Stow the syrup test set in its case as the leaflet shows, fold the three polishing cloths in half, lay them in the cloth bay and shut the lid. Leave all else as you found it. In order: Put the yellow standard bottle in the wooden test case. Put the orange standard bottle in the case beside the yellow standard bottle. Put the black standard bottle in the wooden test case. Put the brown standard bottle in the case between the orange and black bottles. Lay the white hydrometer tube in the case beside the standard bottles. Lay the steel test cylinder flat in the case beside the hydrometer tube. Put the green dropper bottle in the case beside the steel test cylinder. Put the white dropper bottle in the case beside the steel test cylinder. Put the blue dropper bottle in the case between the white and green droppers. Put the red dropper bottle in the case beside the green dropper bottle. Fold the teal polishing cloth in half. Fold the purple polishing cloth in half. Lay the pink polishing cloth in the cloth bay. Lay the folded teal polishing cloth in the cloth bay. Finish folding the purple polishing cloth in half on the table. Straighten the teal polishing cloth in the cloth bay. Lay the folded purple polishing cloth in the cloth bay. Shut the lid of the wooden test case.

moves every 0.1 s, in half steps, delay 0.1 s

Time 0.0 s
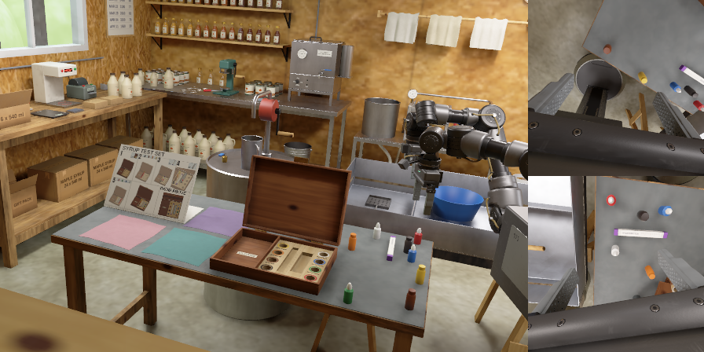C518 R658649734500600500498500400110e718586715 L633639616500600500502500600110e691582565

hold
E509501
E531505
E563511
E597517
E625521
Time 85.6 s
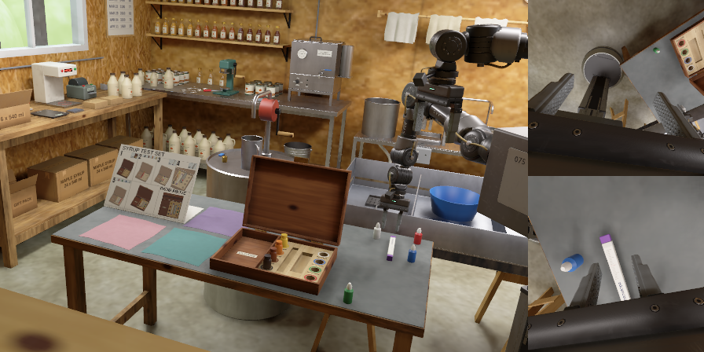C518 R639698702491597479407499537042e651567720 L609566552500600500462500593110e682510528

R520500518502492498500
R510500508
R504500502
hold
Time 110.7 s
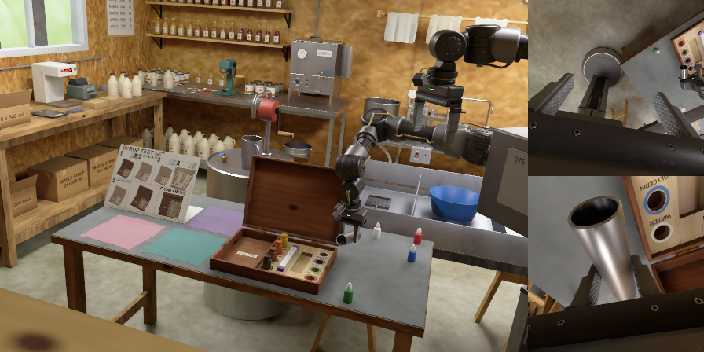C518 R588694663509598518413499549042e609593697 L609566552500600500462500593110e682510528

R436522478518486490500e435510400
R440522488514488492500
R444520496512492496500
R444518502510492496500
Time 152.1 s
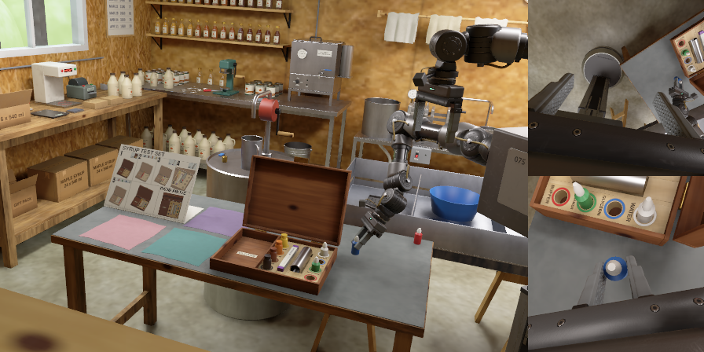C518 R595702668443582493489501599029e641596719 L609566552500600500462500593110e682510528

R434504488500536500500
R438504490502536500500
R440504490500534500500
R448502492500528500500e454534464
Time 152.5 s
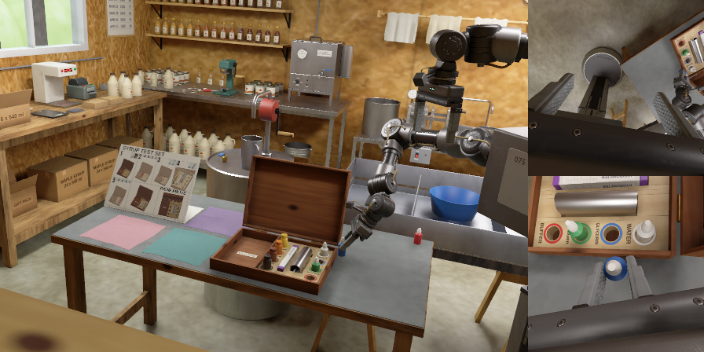C518 R582703665443582507514500599029e635605716 L609566552500600500462500593110e682510528

R458502494500524500500e460530468
R472500496502516500500e470524472
R486502498502512498500e478518482
R492500500
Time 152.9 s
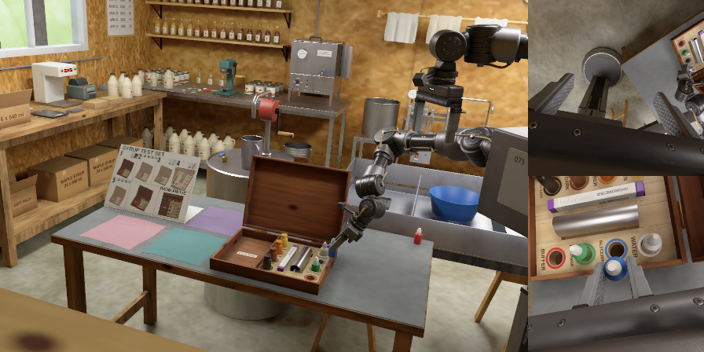C518 R574703664445582516528500596029e628611710 L609566552500600500462500593110e682510528

R498500500500502500500
hold
R502500500
hold
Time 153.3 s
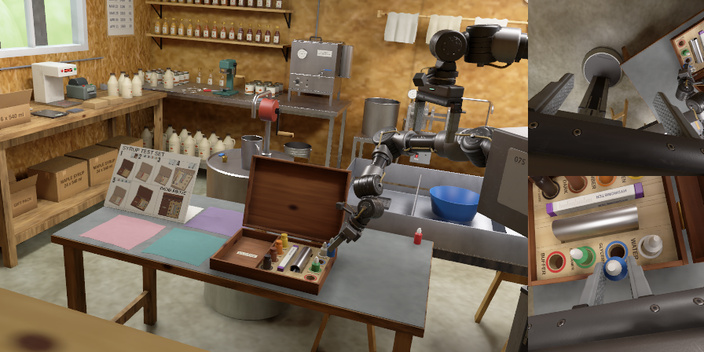C518 R573703664445582517530500596029e626612709 L609566552500600500462500593110e682510528

hold
R496502500
R492506502
R484510504
R478512506
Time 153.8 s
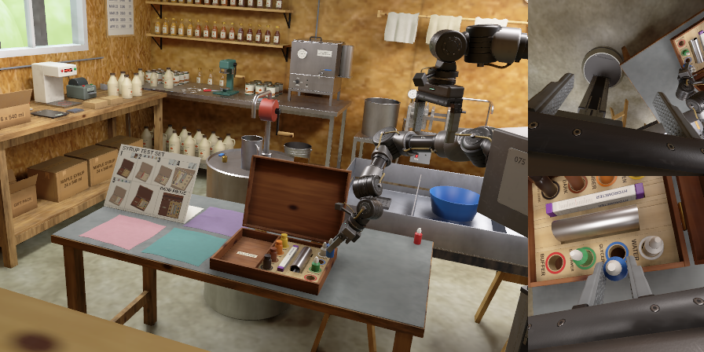C518 R572704665445582517529500596029e626612708 L609566552500600500462500593110e682510528

R472514508
R472514508
R474516508
R478514506
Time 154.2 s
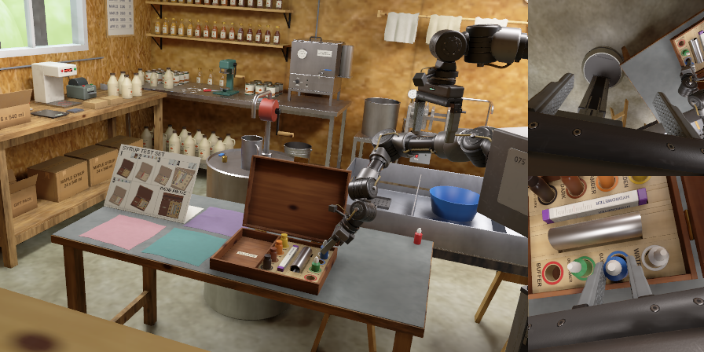C518 R567707666445582517529500596029e625614707 L609566552500600500462500593110e682510528

R486512504
R494510500
R500510500
R500510500
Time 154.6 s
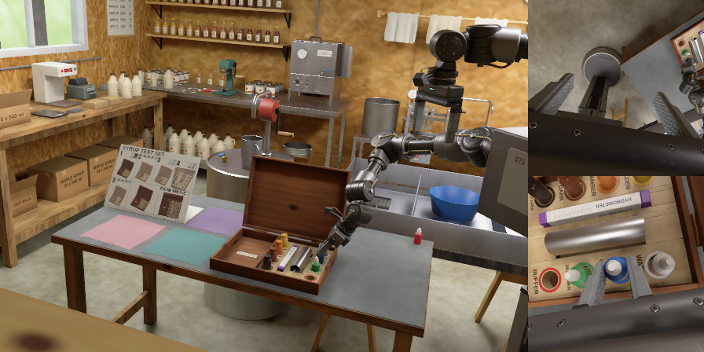C518 R564709667445582517529500596029e625615706 L609566552500600500462500593110e682510528

R500514500
R500516500
R502518500
R500516500
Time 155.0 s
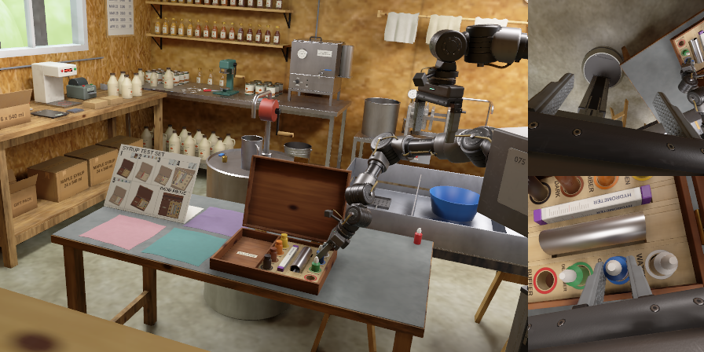C518 R564713667445582517530500596029e624617706 L609566552500600500462500593110e682510528

R500516498
R500514498
R502512500
R502508500
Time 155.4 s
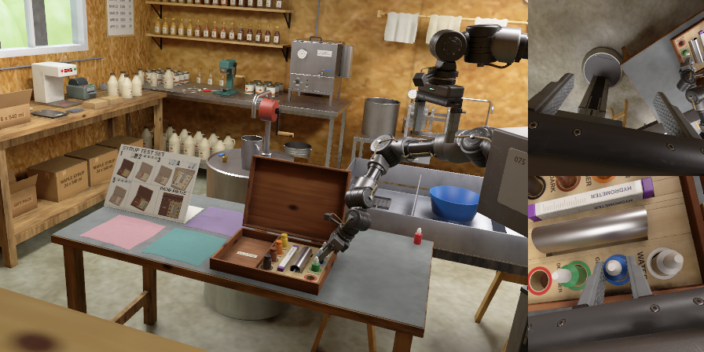C518 R564716667445582517530500596029e624619705 L609566552500600500462500593110e682510528

hold
hold
R500500500500500500513
hold
hold
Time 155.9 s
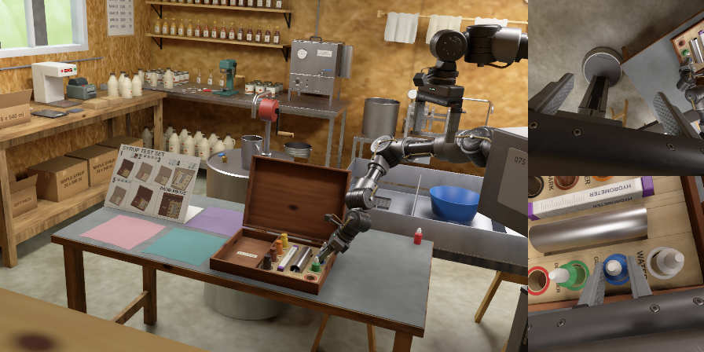C518 R564716667445582517529500596030e624619705 L609566552500600500462500593110e682510528

hold
R500500498
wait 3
R500494500
R502488500
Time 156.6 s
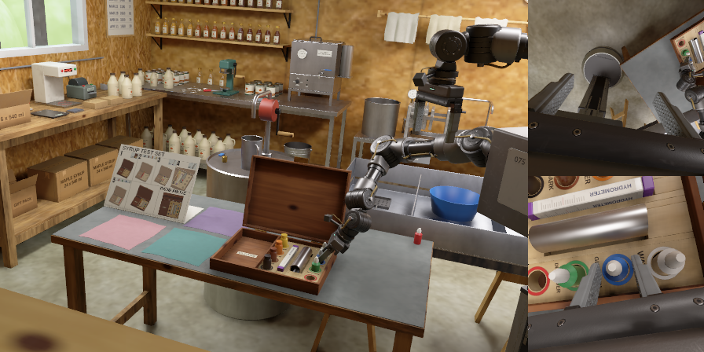C518 R564717667445582517530500596042e624619705 L609566552500600500462500593110e682510528

R502478500
R502470500
R504458500
R508452500
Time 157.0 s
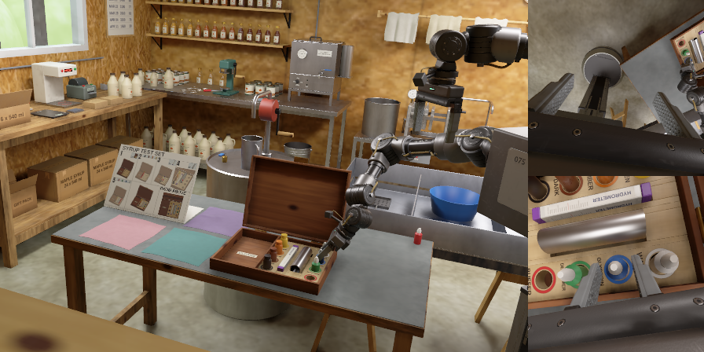C518 R565712667445582517529500596042e625617706 L609566552500600500462500593110e682510528

R520454502500500498500
R534460506498502494503
R554468510498502492500
R568476516498504492504
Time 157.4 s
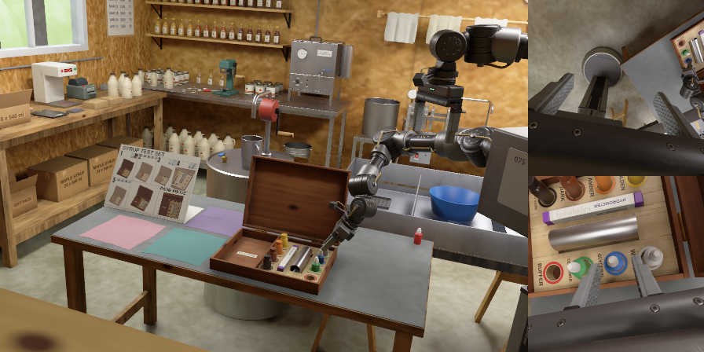C518 R568704667446583517530500595043e626612709 L609566552500600500462500593110e682510528

R584486519496504490500
R592490521496504488500
R596494523496504488500
R596494527496504488503
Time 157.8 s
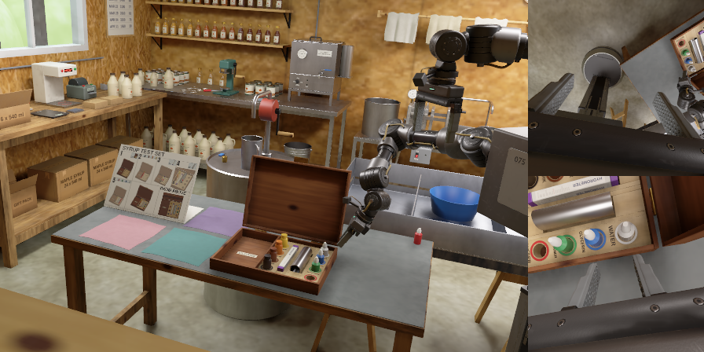C518 R584700671452586516532500595047e632605714 L609566552500600500462500593110e682510528

R592496535496504490500
R588498541498502492500
R586500547498500494500
R582502553498500494500
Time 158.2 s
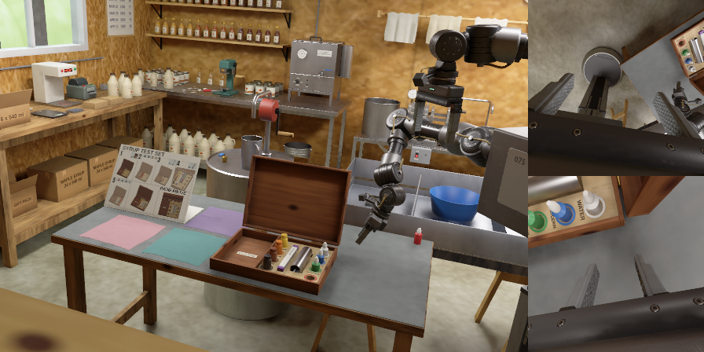C518 R604700678459590515535500594050e640595719 L609566552501600500462500593110e682510528

R578502557498500496500
R578502559e536454512
R578500559498500498500
R576500561
